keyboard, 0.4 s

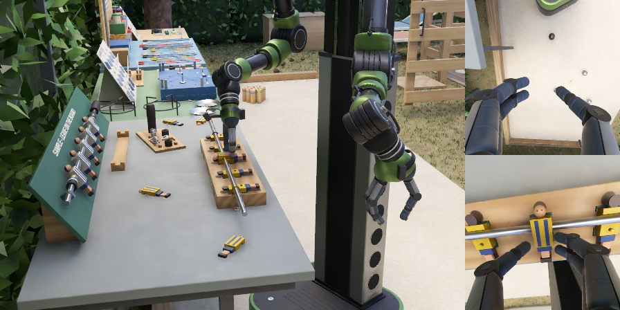R -22 614 1701, 0 100 0, -11 0 99, 37, tips 0 -27 145, 12 26 146, -12 27 147. L 339 579 1152, 0 100 0, 99 0 14, 41, tips 0 30 146, 12 -29 147, -12 -29 146. Base. Camera 1514, -1 35 94, 100 3 0

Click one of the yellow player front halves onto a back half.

R> a12 r2 s22 q1 thumb 0 -1 1
